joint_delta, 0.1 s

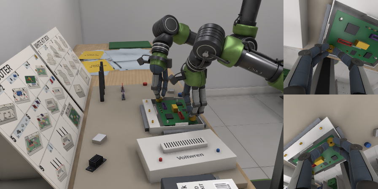R joints -13 2 111 28 -85 137, 484 -81 75, -2 -2 -100, -50 -86 3, 9, tips 0 -13 145, 12 14 148, -12 12 147. L joints -14 -7 120 34 -93 126, 407 77 75, -1 3 -100, 23 -97 -3, 9, tips 0 14 146, 12 -12 146, -12 -12 147. Torso joints 595. Base. Camera 643 804 435, -10 -92 -38, -99 11 -1

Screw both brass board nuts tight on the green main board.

R524549428626325196499t500500500i500499498m500500500 L448455528307672832499t500500500i500500500m500500500 B500500500
